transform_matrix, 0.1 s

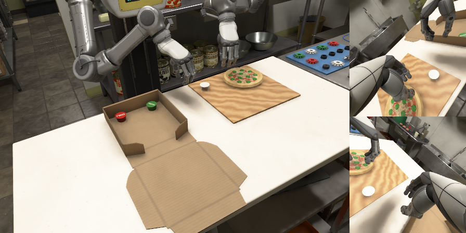R 571 -46 119, -4 6 -100, 94 35 -1, 31, tips 15 27 134, 25 74 135, 7 74 135, -11 75 131. L 541 156 113, -7 -2 -100, -93 35 6, 30, tips 15 -28 134, 25 -74 135, 6 -74 136, -11 -75 131. Base. Camera 1325 -444 579, -73 34 -60, 47 88 -8
right matrix: -0.344 0.938 -0.036 0.571 0.936 0.346 0.061 -0.046 0.069 -0.012 -0.998 0.119; gripper: 0.031; thumb: 0.015 0.027 0.134; index: 0.025 0.074 0.135; middle: 0.007 0.074 0.135; ring: -0.011 0.075 0.131
left matrix: -0.350 -0.934 -0.067 0.541 -0.936 0.352 -0.022 0.156 0.044 0.055 -0.997 0.113; gripper: 0.030; thumb: 0.015 -0.028 0.134; index: 0.025 -0.074 0.135; middle: 0.006 -0.074 0.136; ring: -0.011 -0.075 0.131
base: 0.000 0.000 0.000

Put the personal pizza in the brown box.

right matrix: -0.210 0.977 -0.033 0.572 0.974 0.212 0.075 0.015 0.080 -0.016 -0.997 0.116; index: 0.024 0.074 0.135; middle: 0.007 0.074 0.134
left matrix: -0.123 -0.991 -0.054 0.542 -0.991 0.125 -0.048 0.223 0.054 0.047 -0.997 0.111; gripper: 0.031; thumb: 0.015 -0.027 0.134; middle: 0.006 -0.075 0.135
